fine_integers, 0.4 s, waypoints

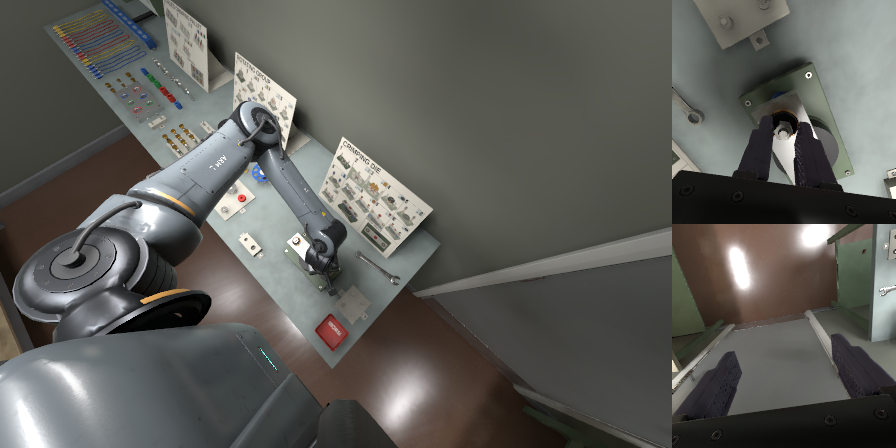R 355 -504 611, 0 0 -100, 0 100 0, 94. L 268 165 126, 0 0 -100, -81 59 0, 25. Base. Head 45 69. Camera 200 39 930, 26 26 -93, 71 -71 0
35515,-50389,61099,11,31411,3,9400,26788,16500,12595,14230,-28005,-5,2532,0,0,0,7839,12005

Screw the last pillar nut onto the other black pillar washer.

35516,-50382,61089,15,31412,4,9400,26811,16548,12543,25109,-18856,-9,2532,-10,-5,2,7814,12001
